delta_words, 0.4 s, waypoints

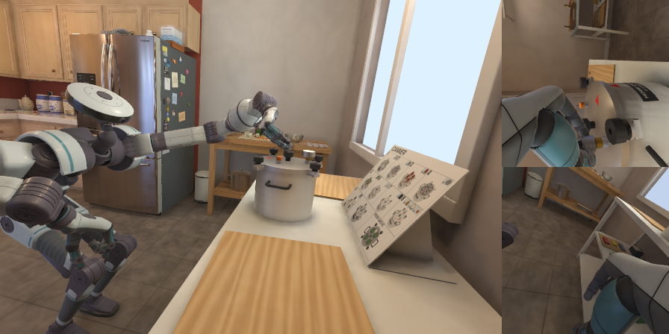R -429 464 628, -1 100 1, 57 0 82, 26, tips 21 26 153, 22 90 155, 9 54 93. L 142 123 898, 68 62 -39, 48 3 88, 12, tips 21 -35 153, 24 -78 155, 9 -56 78. Base. Camera 1213, 2 24 97, 100 -8 0

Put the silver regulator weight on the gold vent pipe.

R right 0 open 1t500500500i500500500m500500500 L right 0 tipaway 0 open 6t500506500i499494500m500501501 B500500500
